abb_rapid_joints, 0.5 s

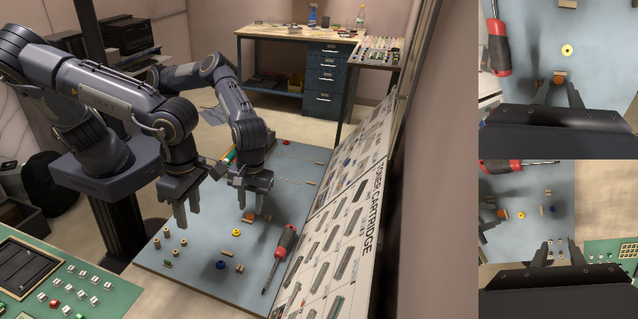R joints 27 28 27 83 -34 73 7, 502 -337 167, 0 0 -100, 0 -100 0, 40. L joints -26 80 28 38 -45 81 -41, 566 -150 59, 0 0 -100, -100 0 0, 35. Torso joints 517. Base. Camera 818 -738 636, -36 75 -55, 91 42 -2
T_ROB_R: MoveAbsJ [27.2,28.4,26.8,82.9,-34.3,73.1,7.2], vmax, fine, tool0;
T_ROB_R: g_MoveTo 40.2;
T_ROB_L: MoveAbsJ [-25.9,80.1,28.4,38.4,-45.1,80.5,-40.9], vmax, fine, tool0;
T_ROB_L: g_MoveTo 34.8;
Set_torso [516.8];
Set_base [0.0,0.0,0.0];

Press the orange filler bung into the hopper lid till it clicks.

T_ROB_L: MoveAbsJ [-25.4,80.6,28.1,39.2,-45.3,79.2,-40.7], vmax, fine, tool0;
